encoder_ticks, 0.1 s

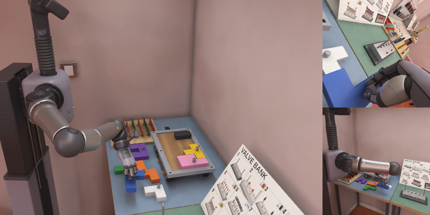R joints 86 58 71 130 -132 -101 136, 403 -197 91, 1 0 -100, 50 -87 0, 6, tips 13 26 104, 20 45 105, 5 46 105, -8 34 49. Torso joints 816. Base. Camera 558 -1222 873, -3 91 -42, 100 4 1
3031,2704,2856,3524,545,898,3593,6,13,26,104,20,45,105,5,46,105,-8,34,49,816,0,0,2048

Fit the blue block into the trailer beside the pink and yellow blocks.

3059,2602,2919,3425,624,875,3564,0,14,38,101,19,39,103,5,40,102,-8,35,47,816,0,0,2048
